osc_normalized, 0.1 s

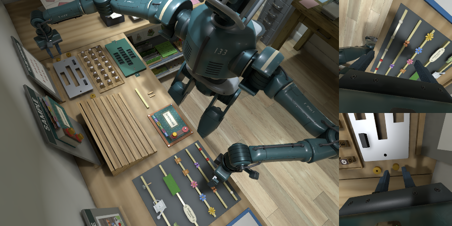R 412 -684 48, 1 0 -100, 99 -13 1, 34. L 369 322 112, 0 0 -100, 100 -1 0, 110. Base. Camera 702 252 936, -42 -26 -87, -65 76 9

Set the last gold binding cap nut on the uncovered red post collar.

[0.002, -0.001, -0.031, 0.000, 0.000, 0.000, 0.38, 0.000, 0.000, 0.000, 0.000, 0.000, 0.000, -1.00, 0.000, 0.000, 0.000]
